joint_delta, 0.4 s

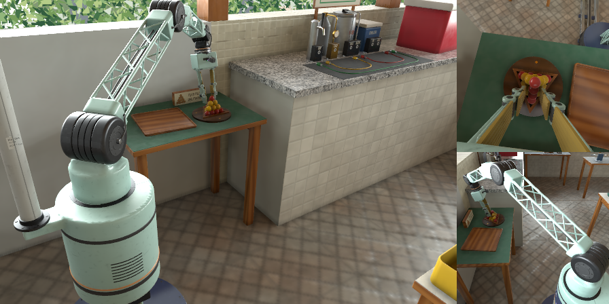R joints 46 63 51 -11 76 -43, 665 -761 828, -26 -1 -97, 0 100 -1, 41. Torso joints 22. Base. Camera -972 214 1539, 72 -49 -48, -55 -84 3

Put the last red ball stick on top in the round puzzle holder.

R500479519500486503500 B500500500
